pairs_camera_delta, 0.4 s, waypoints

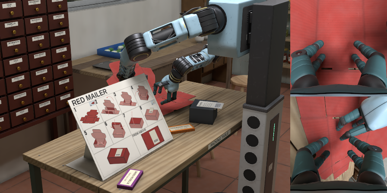R 79 1 1988, -41 62 67, -58 -74 34, 45, tips 18 -30 131, 19 31 131, -19 30 131, -19 -30 131. L 5 35 2059, 43 62 66, 71 22 -67, 66, tips 18 41 131, 19 -41 131, -19 -41 131, -19 41 131. Base. Camera 739, -1 -94 -33

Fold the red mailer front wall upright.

R: position x=+28 y=+37 z=-15 rotation rx=+1.2 ry=-0.6 rz=+1.7 grip=+1 thumb thumb_x=+0 thumb_y=+0 thumb_z=+0 index index_x=+0 index_y=-1 index_z=+1 middle middle_x=+0 middle_y=+0 middle_z=+0 ring ring_x=+0 ring_y=+1 ring_z=+0 | L: position x=+5 y=+12 z=+1 rotation rx=+0.5 ry=+0.1 rz=-0.1 grip=+1 thumb thumb_x=+0 thumb_y=+0 thumb_z=+0 index index_x=+0 index_y=+0 index_z=+0 middle middle_x=+0 middle_y=+11 middle_z=+0 ring ring_x=+0 ring_y=+5 ring_z=+1
